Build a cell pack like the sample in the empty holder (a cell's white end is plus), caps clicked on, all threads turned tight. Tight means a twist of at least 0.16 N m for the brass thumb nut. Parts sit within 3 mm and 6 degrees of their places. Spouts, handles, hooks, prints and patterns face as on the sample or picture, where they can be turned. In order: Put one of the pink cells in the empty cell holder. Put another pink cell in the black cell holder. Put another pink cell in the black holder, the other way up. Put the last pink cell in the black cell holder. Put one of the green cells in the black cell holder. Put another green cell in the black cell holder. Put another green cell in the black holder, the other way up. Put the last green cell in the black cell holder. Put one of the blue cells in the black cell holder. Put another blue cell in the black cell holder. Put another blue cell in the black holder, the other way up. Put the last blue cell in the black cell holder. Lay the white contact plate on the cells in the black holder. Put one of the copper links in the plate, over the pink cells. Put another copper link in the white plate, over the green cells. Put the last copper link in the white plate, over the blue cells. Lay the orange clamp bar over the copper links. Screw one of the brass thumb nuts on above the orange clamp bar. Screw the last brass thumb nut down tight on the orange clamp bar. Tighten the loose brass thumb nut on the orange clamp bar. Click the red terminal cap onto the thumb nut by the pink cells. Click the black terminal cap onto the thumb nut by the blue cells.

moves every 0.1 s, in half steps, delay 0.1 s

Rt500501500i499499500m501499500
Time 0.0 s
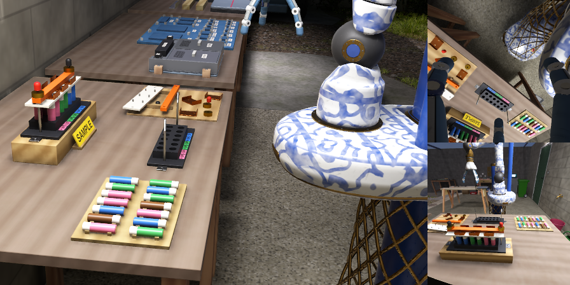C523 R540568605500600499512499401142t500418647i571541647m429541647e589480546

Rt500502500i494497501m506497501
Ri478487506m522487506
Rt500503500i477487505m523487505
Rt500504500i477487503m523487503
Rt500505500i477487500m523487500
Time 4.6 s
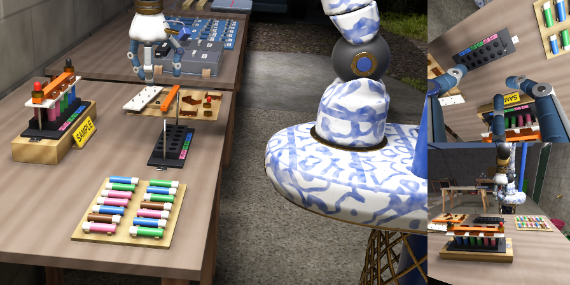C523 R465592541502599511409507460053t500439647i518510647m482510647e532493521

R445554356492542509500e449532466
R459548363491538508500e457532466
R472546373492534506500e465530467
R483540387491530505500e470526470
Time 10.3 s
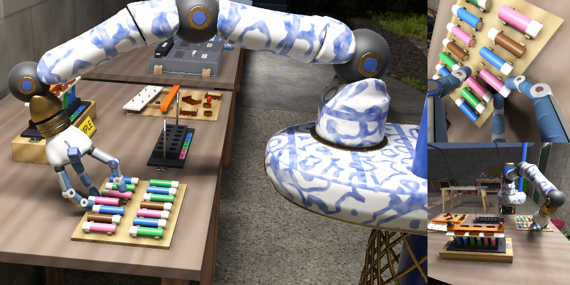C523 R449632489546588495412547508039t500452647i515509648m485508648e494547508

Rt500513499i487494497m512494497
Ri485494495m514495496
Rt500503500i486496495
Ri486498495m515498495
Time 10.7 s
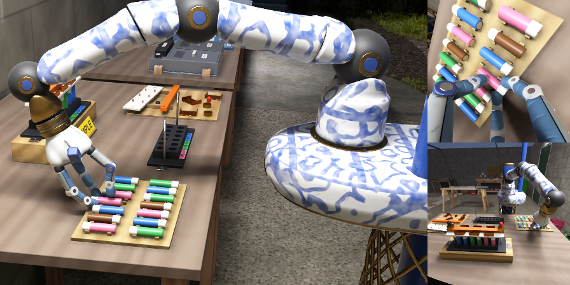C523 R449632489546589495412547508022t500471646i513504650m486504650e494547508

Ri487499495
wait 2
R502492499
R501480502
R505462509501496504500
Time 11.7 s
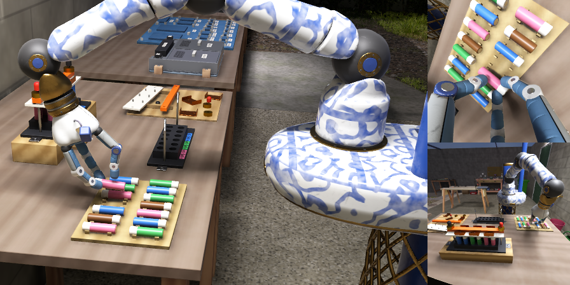C523 R451622494537593500407537498022t500472647i513504650m486505650e500529510

R546434592485432545500
R547436593480432545500
R547438593476438543500
R547438596472446541500
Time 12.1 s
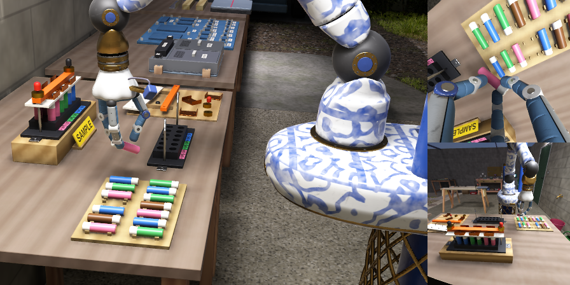C523 R459608512502600500412501452022t500472647i513504650m486505650e523499523

R545444597466456538500
R545454600464466535500
R545470603460474533500
R541500598458480531500
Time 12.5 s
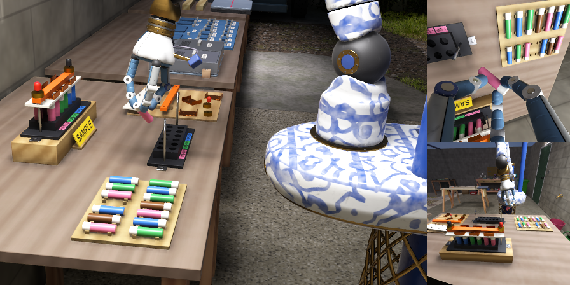C523 R469595535474592470441460430022t500472647i513504650m486505650e551489547

R537530586457484530500e549564646
R529558567460484527500
R521576545465486523500
R510578522476488515500
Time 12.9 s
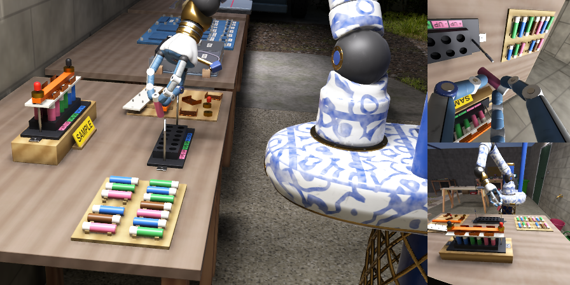C523 R476602551461571441461430440022t500472647i513504650m486505650e559507577

R503566507488492507500
R500550500495496504500
R500538497
R500520497
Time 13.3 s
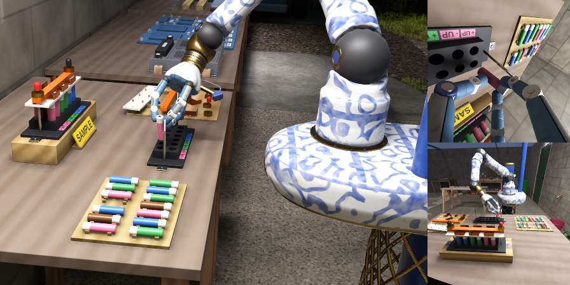C523 R476615553461563433469422446022t500472647i513504650m486505650e558519587

hold
R500498500
hold
hold
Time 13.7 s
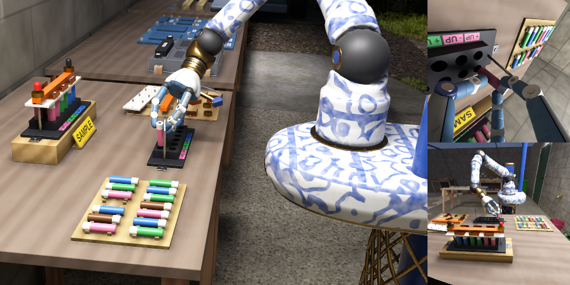C523 R476617552461563433468422445022t500472647i513504650m486505650e558520587

hold
R501506504497500497500
R502512506496500495500
R497512503
R493508498
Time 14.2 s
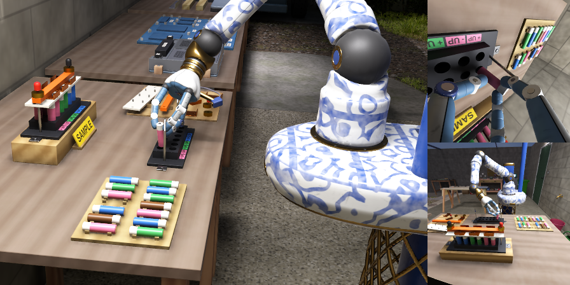C523 R476618553462563432467422446022t500472647i513504650m486505650e557521587

R492506496
R495506497
R497506497
R500504500
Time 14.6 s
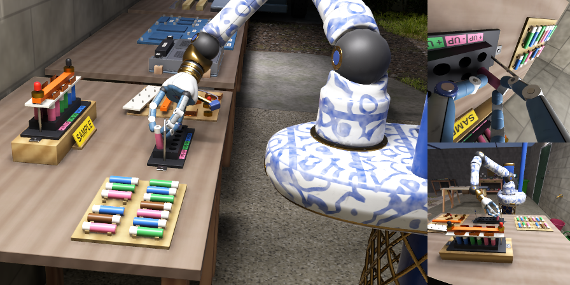C523 R475620552462563432467422447022t500472647i513504650m486505650e555523588

R501502502
hold
hold
R503500503512500493500
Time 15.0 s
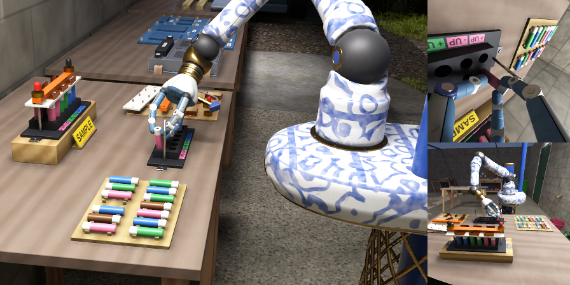C523 R475620553462563432467422447022t500472647i513504650m486505650e555523588

R505498506524500485500
R505498506530500483500
R504500505532498482500
R500502503532498482500
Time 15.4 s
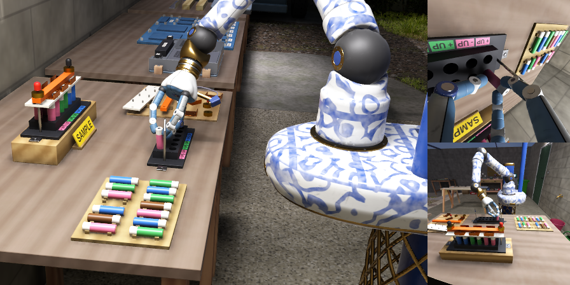C523 R476621554469577444460436435022t500472647i513504650m486505650e549512578

R497504500532500482500
R497502497532500482500
R496500495529500482500
R497498497518500488500
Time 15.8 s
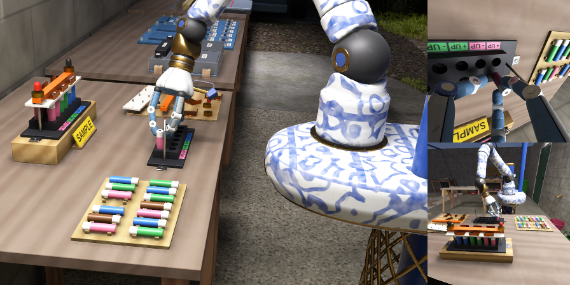C523 R476622554479590461454455423021t500472647i513504650m487505650e542505567

hold
R501500502
hold
Rt500487500i504503500m496503500
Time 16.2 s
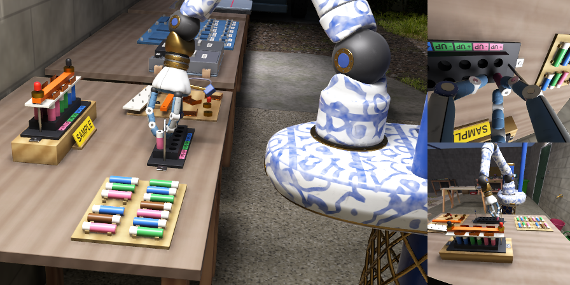C523 R476622554484593468452464420021t500472647i513504650m488505650e538503561

Rt500473501i507504500m493504500
Rt500472501i510505501m490506501
Rt500480500i505503501m494503501
Rt500491499i500502499m500501499
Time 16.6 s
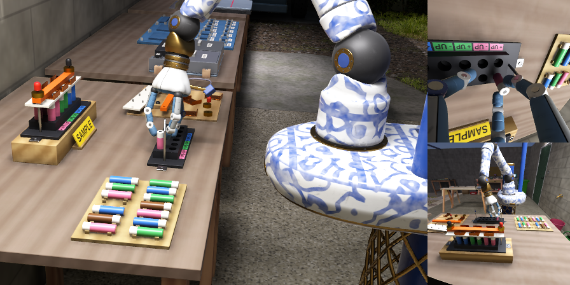C523 R476622554484593468452464420050t500444648i520508650m480510651e538503561

Ri497501497m502500497
Rm502500497
Ri499501498m501501498
Rm500501499
hold
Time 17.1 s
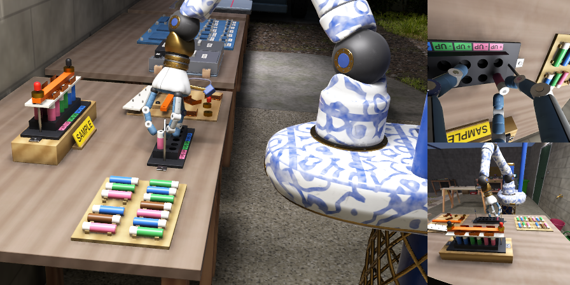C523 R476622554484593468452464420052t500439647i518510647m482510647e538503561

hold
R500480500
R499456498503504500500
R497430493504514499500
R495414481506526495500
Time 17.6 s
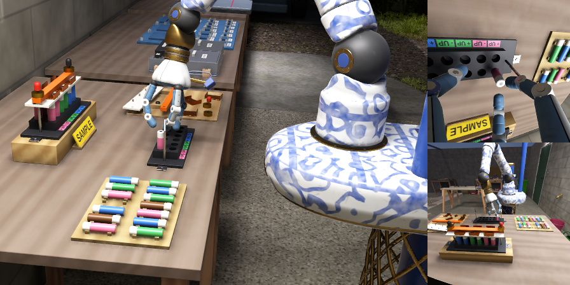C523 R476614553483594471448466422052t500439647i518510647m482510647e542498556

R488418456509540492500
R476438429511548491500
R463478404512552490500
R456514389511552488500
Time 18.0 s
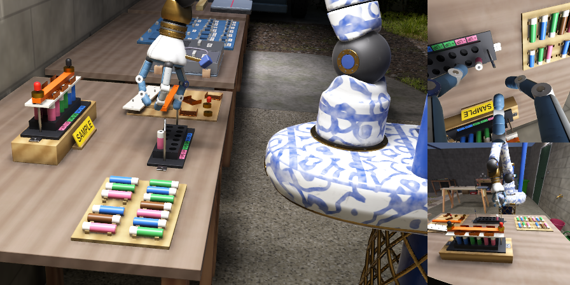C523 R471602540482597484423476441052t500439647i518510647m482510647e544489537

R452538384509552485500
R449548387507554487500
R450552388507554487500
R453552389506552485500
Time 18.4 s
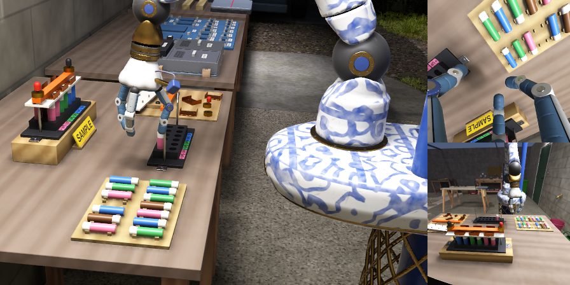C523 R461611516489599496404489475052t500439647i518510647m482510647e528495522

R458552400503548487500
R467552418502542490500
R479544442501530492500
R487534462499520496500
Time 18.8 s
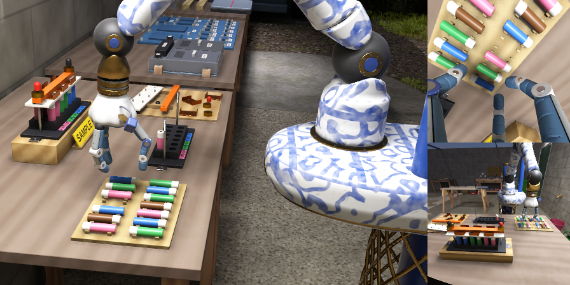C523 R454622498499600501400499505052t500439647i518510647m482510647e516506508

R493518482499512498500
hold
hold
hold
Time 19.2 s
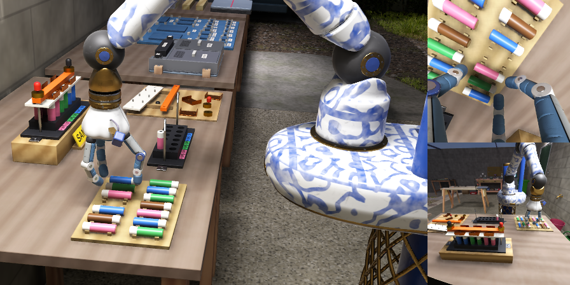C523 R454624496500600500401500510052t500439647i518510647m482510647e514509506

hold
R504514499
R506528501
R503530500
R498522501
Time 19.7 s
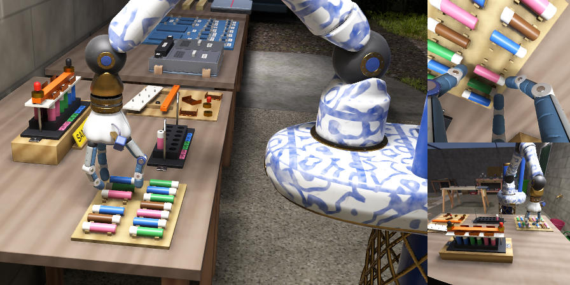C523 R454628496500600500400500510052t500439647i518510647m482510647e512511506

R493514501
R488506502
R481502502
R474500503
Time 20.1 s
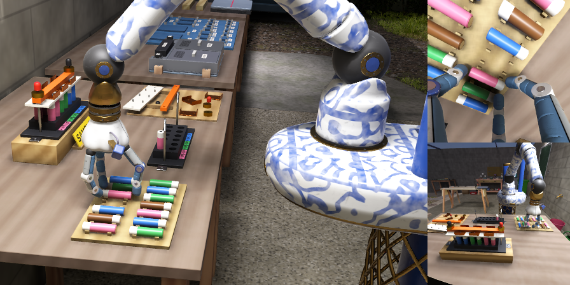C523 R452631496500600500400500510052t500439647i518510647m482510647e510513506

R471500503
R478498502500498497500
R500496500499500486500
R517494499499500473500
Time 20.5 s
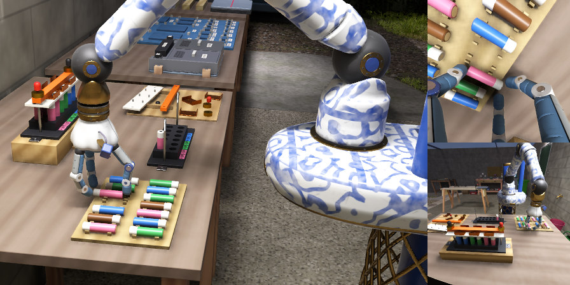C523 R448631496502600500400502509053t500439647i518510647m482510647e507517507

R514498499497500464500
R502504499495500463500
R494510499495500463500
R494512499497500464500
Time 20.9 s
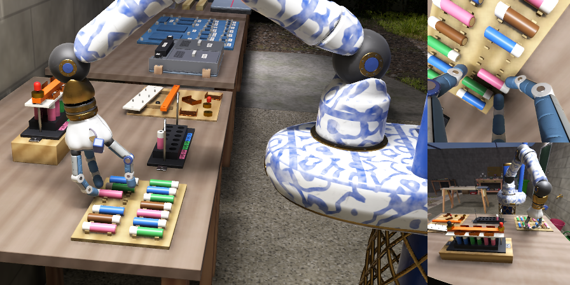C523 R450630496527596498404528509053t500439647i518510647m482510647e500530509

R497512500499500470500
R500510500498500478500
R502506499498502488500
hold
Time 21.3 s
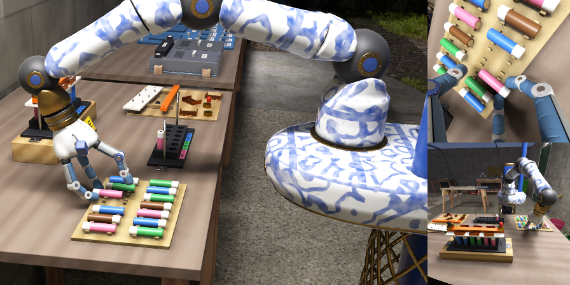C523 R450632496546589496411546508053t500439647i518510647m482510647e495544509

R501500502m500500499
Ri501501500
hold
R500500500i502502499
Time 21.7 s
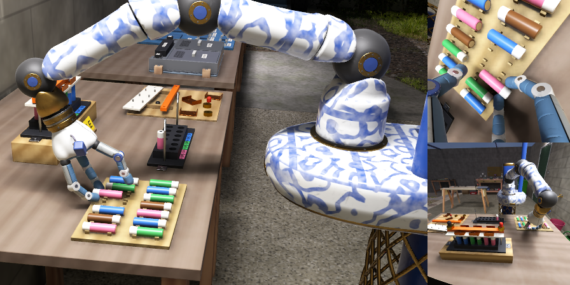C523 R450632496546589495412546509052t500439647i518510647m482510646e495544509

hold
Ri501501500
R498498501i500500501
Ri499499501
hold
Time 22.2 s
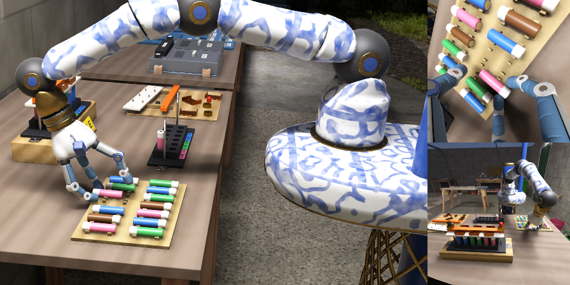C523 R450632496546589496412546509054t500439647i519511647m482510646e495544509

hold
Rt500523500i491495501m509495501
Rt500528500
Rt500526499i491495500m509495500
R501500502t500514499i489495498m511495498
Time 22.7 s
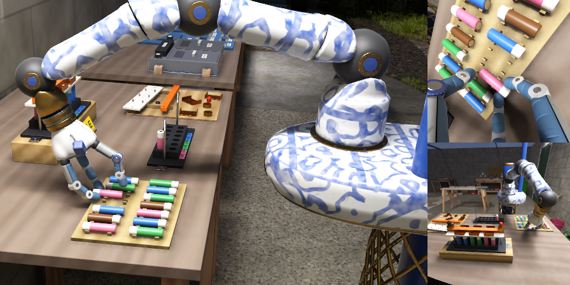C523 R450632496546589496412546509031t500462647i515507649m486507649e495544509

Ri487495497m513495497
Rm514497496
Ri487498496
Rm513499496
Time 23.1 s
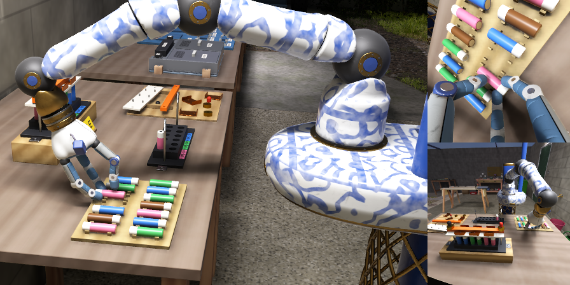C523 R450632497546589495412546509022t500471646i514504651m487504650e495544509

Ri486498495
hold
hold
R502492499
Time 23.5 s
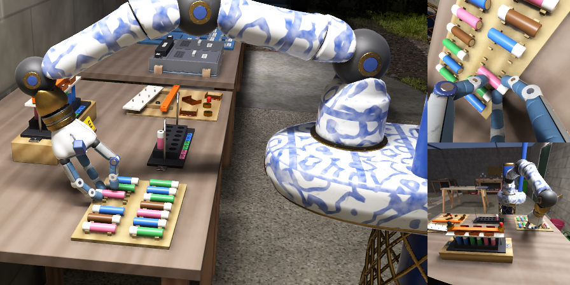C523 R450632497546589496412546509022t500471646i514504651m487504650e495544509

R501478502500498500500
R502458512501496507500
R502442524500492516500
R495428551500480531500
